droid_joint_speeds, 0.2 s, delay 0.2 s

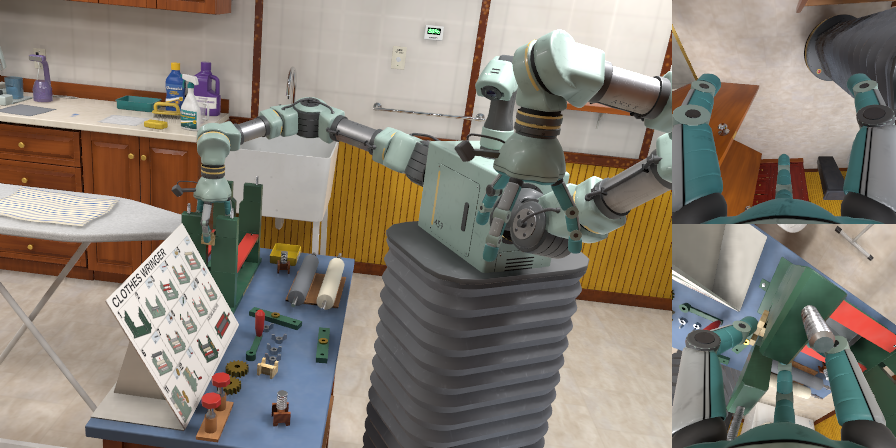R joints 108 59 -119 80 -105 93 -72, 520 -457 214, 0 2 -100, -48 -88 -2, 30, tips 0 -41 148, 13 8 147, -11 8 147. L joints 14 130 13 108 -87 125 -112, 270 408 528, 0 0 -100, 0 -100 0, 142, tips 0 82 147, 71 -41 147, -71 -41 147. Torso joints 428. Base. Camera 848 1089 840, -38 -86 -35, -93 37 9

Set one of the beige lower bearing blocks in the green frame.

[0.00, 0.00, 0.00, 0.00, 0.00, 0.00, 0.00, 0.80, 0.000, -0.077, 0.007, -0.003, 0.020, 0.006, 0.000, 0.000, 0.000, 0.00, 0.00, 0.00, 0.00, 0.00, 0.00, 0.00, 0.00, 0.000, 0.000, 0.000, 0.000, 0.000, 0.000, 0.000, 0.000, 0.000, 0.000, 0.000, 0.000, 0.00]
